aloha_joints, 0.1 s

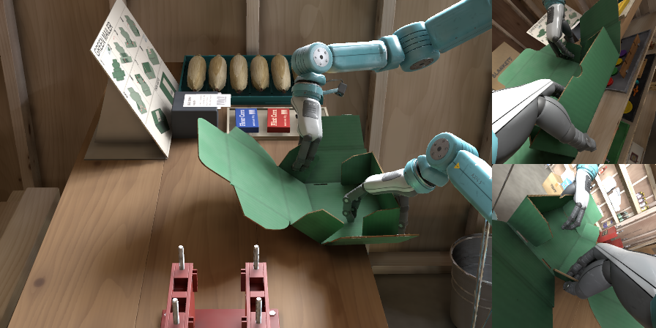R joints 51 24 -44 74 73 -70 -71, 544 -111 49, 24 2 -97, -7 100 0, 6, tips 15 35 124, 21 55 126, 4 57 125. L joints 39 34 -73 117 9 -66 53, 405 57 11, 9 -4 -99, -89 45 -10, 83, tips 16 4 125, 21 -95 125, 4 -94 124. Torso joints 353. Base. Camera 668 1201 772, -1 -88 -48, -100 1 0
[0.678, 0.600, -1.267, 2.048, 0.151, -1.148, 0.933, 0.87, 0.016, 0.004, 0.125, 0.021, -0.095, 0.125, 0.004, -0.094, 0.124, 0.883, 0.411, -0.775, 1.296, 1.279, -1.218, -1.242, 0.06, 0.015, 0.035, 0.124, 0.021, 0.055, 0.126, 0.004, 0.057, 0.125, 0.353, 0.000, 0.000, 0.000]

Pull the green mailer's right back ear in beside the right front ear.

[0.684, 0.594, -1.271, 2.023, 0.188, -1.149, 0.921, 0.85, 0.016, 0.003, 0.125, 0.021, -0.095, 0.125, 0.004, -0.091, 0.125, 0.839, 0.441, -0.773, 1.386, 1.247, -1.175, -1.221, 0.06, 0.014, 0.035, 0.124, 0.021, 0.054, 0.126, 0.004, 0.056, 0.125, 0.353, 0.000, 0.000, 0.000]
